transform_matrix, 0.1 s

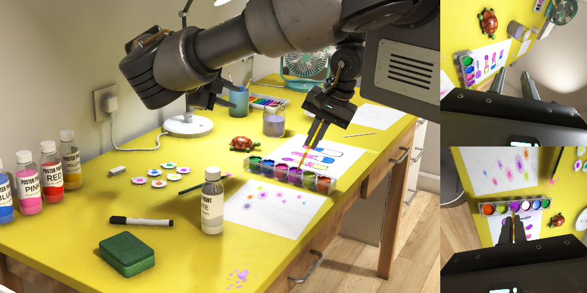R 426 -31 107, 29 19 -94, 79 51 34, 6. L 625 54 178, 5 -88 -46, 27 -44 86, 33. Camera -398 806 591, 75 -53 -40, -57 -82 1
right matrix: -0.547 0.786 0.287 0.426 0.837 0.514 0.187 -0.031 0.000 0.343 -0.939 0.107; gripper: 0.006
left matrix: 0.963 0.265 0.050 0.625 0.166 -0.437 -0.884 0.054 -0.212 0.859 -0.465 0.178; gripper: 0.033

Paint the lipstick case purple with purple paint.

right matrix: -0.547 0.787 0.287 0.430 0.837 0.514 0.188 -0.030 0.000 0.343 -0.939 0.108; gripper: 0.000
